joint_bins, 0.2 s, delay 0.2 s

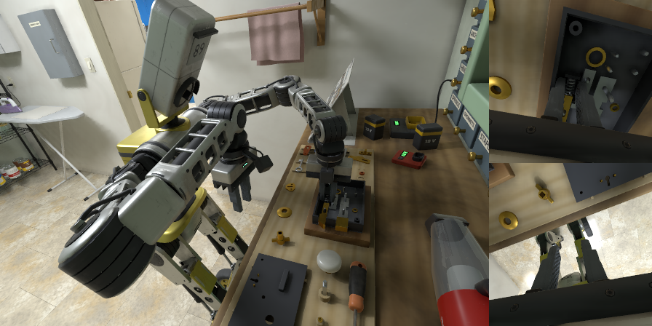R joints 114 50 -83 128 -61 100 -85, 294 -160 159, 0 0 -100, -22 -97 0, 30. L joints 103 11 -101 78 -76 85 -31, 479 11 57, 0 0 -100, 100 -9 0, 16. Torso joints 379. Base. Camera 491 -573 539, -33 79 -52, 94 31 -14

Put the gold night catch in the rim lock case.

122 124 125 123 120 126 125 69 132 128 131 127 131 133 127 36 128 128 128 128
